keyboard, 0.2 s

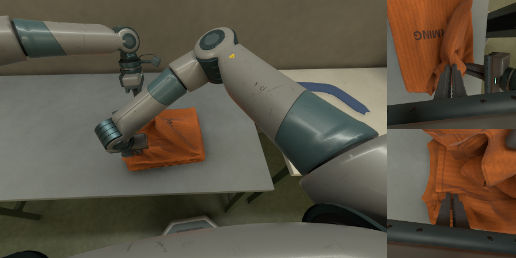R -228 625 323, -4 95 30, 99 0 15, 6. L -192 501 413, 5 94 -34, 15 -34 -93, 5. Base. Head -8 55. Camera 1484, 0 82 57, 100 0 0

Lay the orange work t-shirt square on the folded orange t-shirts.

R> f1 s4 z2 L> x1
